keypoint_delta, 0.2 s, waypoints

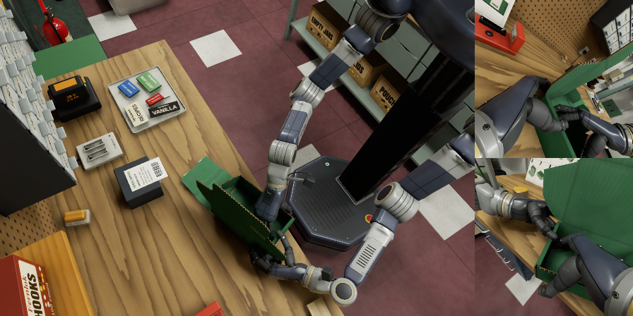R 173 991 298, 34 89 -29, -64 0 -77, 94, tips 16 -9 122, 21 95 127, 4 107 125, -13 107 121, -27 103 103. L 129 949 239, -41 16 90, 89 -15 43, 68, tips 18 -5 125, 24 -89 126, 6 -88 125, -10 -41 66, -22 -39 60. Base. Camera 1899, 4 88 47, 100 -5 0

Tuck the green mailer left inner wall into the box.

R501502497504500506500500498t500500501i500509497r500500500l500501499 L504512503492504497500496499t487499499i500500500m500501500r500501500l500500499 B500500500
